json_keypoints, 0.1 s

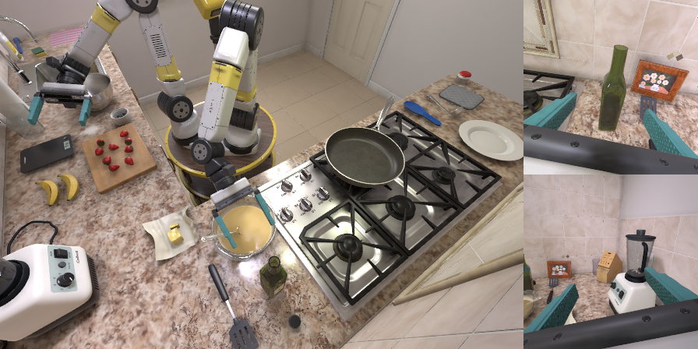R 439 -306 1282, 90 42 -10, 43 -86 26, 110. L 598 323 1118, 63 63 -46, 68 -73 -8, 110. Camera 844 415 1732, -58 -14 -80, -21 98 -2
{"right": {"points": [330.8, -356.2, 1293.7, 411.4, -249.9, 1264.6, 467.1, -362.2, 1298.9]}, "left": {"points": [522.8, 247.7, 1173.5, 642.0, 275.9, 1113.3, 553.9, 370.9, 1123.6]}}

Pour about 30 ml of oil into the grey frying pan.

{"right": {"points": [330.7, -356.1, 1293.8, 411.2, -249.8, 1264.7, 467.0, -362.1, 1299.0]}, "left": {"points": [530.9, 253.4, 1151.4, 650.9, 278.9, 1091.7, 561.0, 372.8, 1092.6]}}
